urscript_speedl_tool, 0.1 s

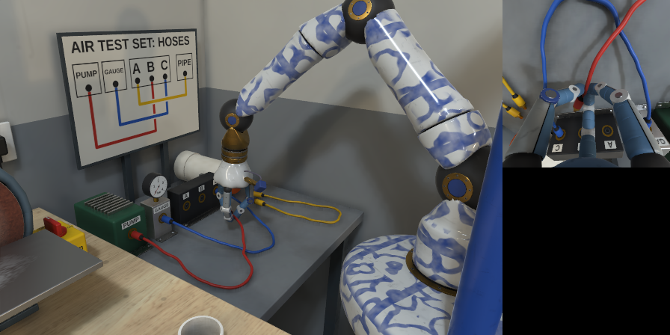R -44 456 869, -5 100 7, -97 -4 -24, 1, tips 0 -10 146, 8 4 146, -1 6 146. Base. Camera 506, 0 36 93, 100 -1 0

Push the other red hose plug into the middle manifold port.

speedl(in_tool([-0.027, -0.019, -0.070, -0.31, -0.34, -0.85]), a=5)
rq_move(231)
set_thumb([0.000, -0.021, 0.020])
set_index([0.025, 0.015, 0.030])
set_middle([-0.025, 0.015, 0.030])
set_base([0.000, 0.000, 0.00])
